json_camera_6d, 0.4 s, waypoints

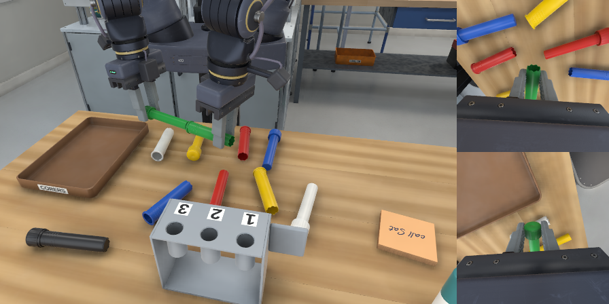R -172 -86 677, 11 84 53, 55 -49 67, 26. L -8 -27 584, -7 78 62, -56 49 -67, 21. Camera 389, -2 -82 -58
{"right": {"position": [-0.172, -0.086, 0.677], "rotation": [-0.828, -0.216, 0.517, 0.550, -0.493, 0.674], "gripper": 0.026}, "left": {"position": [-0.008, -0.027, 0.584], "rotation": [0.826, 0.392, -0.405, -0.559, 0.486, -0.671], "gripper": 0.021}}

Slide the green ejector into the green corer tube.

{"right": {"position": [-0.163, -0.083, 0.672], "rotation": [-0.828, -0.216, 0.518, 0.550, -0.493, 0.674], "gripper": 0.000}, "left": {"position": [-0.009, -0.028, 0.584], "rotation": [0.826, 0.392, -0.405, -0.559, 0.486, -0.672], "gripper": 0.000}}
